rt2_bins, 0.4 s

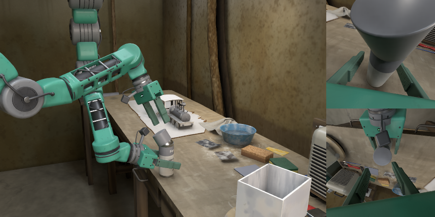R 312 151 190, 44 0 -90, -74 57 -36, 57. L 347 155 50, 72 60 -35, 64 -77 0, 85. Base. Camera 587 -778 502, -27 93 -26, 96 28 0

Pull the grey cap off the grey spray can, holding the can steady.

0 121 132 125 126 111 138 62 128 128 128 128 128 128 47 128 128 128
